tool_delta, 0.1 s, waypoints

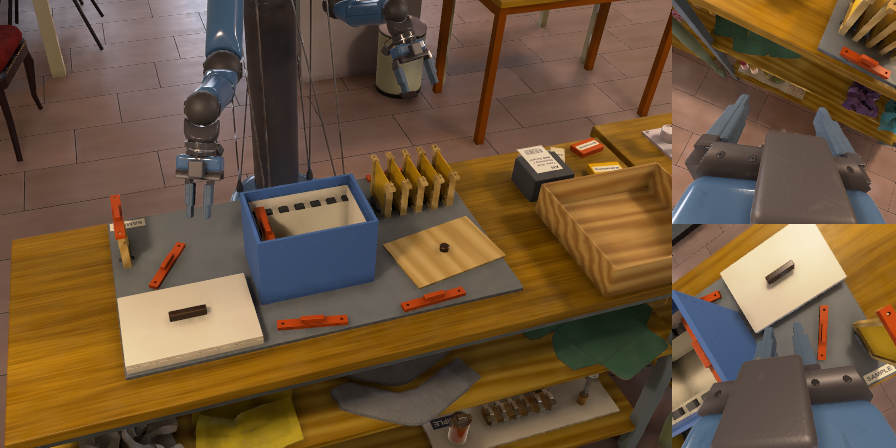R -278 1006 1209, -5 85 -53, -100 -1 7, 27. L 264 1058 1870, 34 77 -54, -85 0 -53, 94. Base. Camera 1200, 1 65 76, 100 -2 0

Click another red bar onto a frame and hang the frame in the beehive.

R487550511494504510500 L500500499500499500500 B500500500
